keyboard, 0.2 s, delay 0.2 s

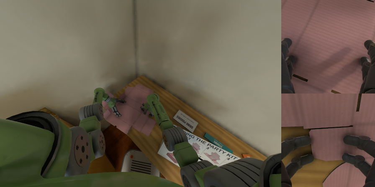R 64 835 401, -11 99 7, -84 -13 52, 52, tips 19 -35 132, 18 33 132, -18 33 132, -18 -34 132. L -184 813 423, 61 78 -14, -21 -1 -98, 126, tips 18 74 146, 18 -74 146, -18 -75 146, -18 75 147. Base. Camera 839, 0 80 60, 100 0 0

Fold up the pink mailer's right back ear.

R> x15 thumb -1 2 -1 ring 0 1 -1 L> middle 0 1 1 ring 0 0 -1
